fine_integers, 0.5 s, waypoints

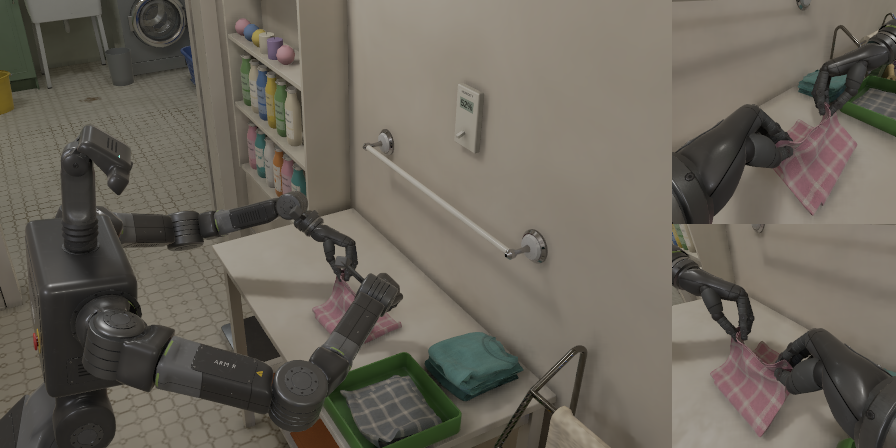R 636 -76 849, -12 53 -84, 90 41 13, 0, tips 18 42 123, 22 56 126, 3 52 124, -13 48 122, -27 50 109. L 636 46 848, -12 -53 -84, -90 42 -14, 0, tips 15 -40 125, 21 -54 127, 4 -50 127, -13 -47 122, -28 -49 109. Base. Camera 1 -1249 1841, 37 78 -50, 90 -44 -2
63611,-7582,84873,-14051,-22874,-5656,0,1752,4226,12274,2225,5622,12587,339,5218,12446,-1288,4802,12201,-2747,5029,10949,63649,4648,84781,13925,-22979,5704,0,1462,-4026,12463,2066,-5363,12658,389,-4985,12650,-1276,-4715,12188,-2764,-4936,10936,0,0,0

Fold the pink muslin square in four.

68498,-7610,80037,-14076,-22346,-5177,0,1940,6792,10976,1970,3720,11762,420,4612,12145,-1288,4795,12201,-2739,5025,10949,68498,4683,79948,13931,-22494,5128,0,1908,-7346,10833,1947,-3261,11770,494,-3856,12010,-1277,-4799,12189,-2756,-4933,10937,1,12,1
